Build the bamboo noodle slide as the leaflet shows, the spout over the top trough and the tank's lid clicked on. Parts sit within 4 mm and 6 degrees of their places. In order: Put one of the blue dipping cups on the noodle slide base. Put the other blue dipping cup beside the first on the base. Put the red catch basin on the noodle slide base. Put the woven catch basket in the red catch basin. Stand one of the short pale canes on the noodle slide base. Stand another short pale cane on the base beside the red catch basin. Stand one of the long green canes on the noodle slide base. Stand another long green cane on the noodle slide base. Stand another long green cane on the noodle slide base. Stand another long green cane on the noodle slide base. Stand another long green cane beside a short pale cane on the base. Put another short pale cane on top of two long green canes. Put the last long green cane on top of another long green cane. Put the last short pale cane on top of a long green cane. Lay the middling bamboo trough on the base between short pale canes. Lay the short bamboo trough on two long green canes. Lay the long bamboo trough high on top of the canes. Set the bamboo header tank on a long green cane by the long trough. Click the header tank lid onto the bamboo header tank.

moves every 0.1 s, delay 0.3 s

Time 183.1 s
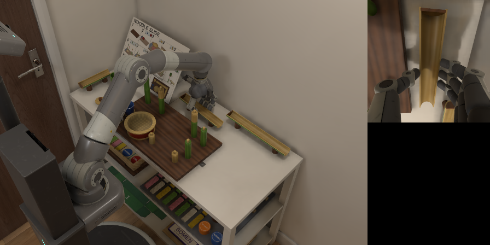C546 R517830595503600502574496567042t500468675i530533678m500533678r470533677e449722530

R500487500
R500481500t500516495i500490498m500490498r500490498
R500480500t500516496
R500482499t500515496
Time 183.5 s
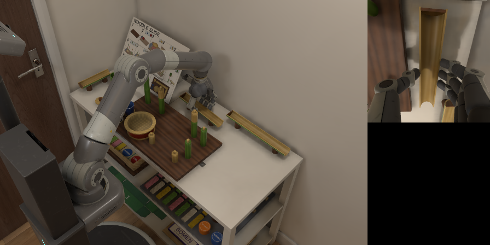C546 R517828595503600502574496567042t500467675i530533678m500533678r470533678e449722529

R500488500i500491498r500491498
R499494500t500515496m500491498
hold
R500500500t500514496
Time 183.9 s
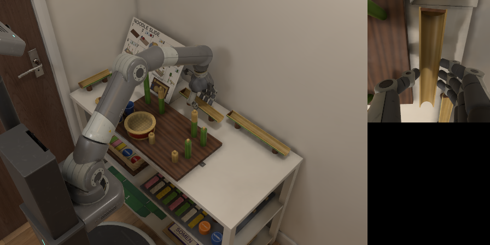C546 R517820595503600503574496567042t500467675i530532678m500533678r470533678e448719528

hold
R500494500
R500482500
R500468500
R500458500
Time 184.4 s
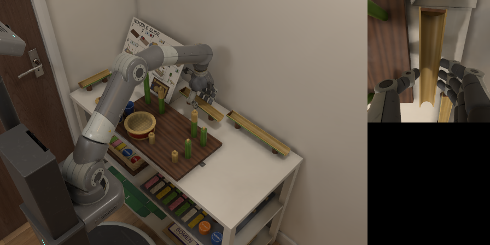C546 R516819595503600502574496567042t500467675i530532678m500533678r470533678e448718527

R500451500
R500448500
R500449499500502500500
R498455497500504500500
